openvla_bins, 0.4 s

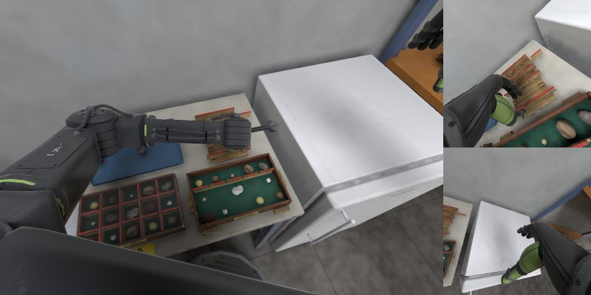R 344 -143 354, 0 56 83, 20 -81 55, 96, tips 15 -12 123, 21 106 124, 4 106 125, -13 107 122, -28 104 102. L 19 -11 701, -1 55 83, 26 81 -53, 31, tips 15 -24 124, 24 -69 126, 7 -70 125, -10 -40 65, -22 -40 58. Base. Head 12 56. Camera 658, 0 -56 -83

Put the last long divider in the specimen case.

128 128 128 128 128 128 255 128 128 128 128 128 128 128 128 128 128 128 128 128 128 128 112 70 170 128 128 125 82 128 128 128 128 128 128 128 128 128 128 127 129 129 129 129 128 128 128 128 128
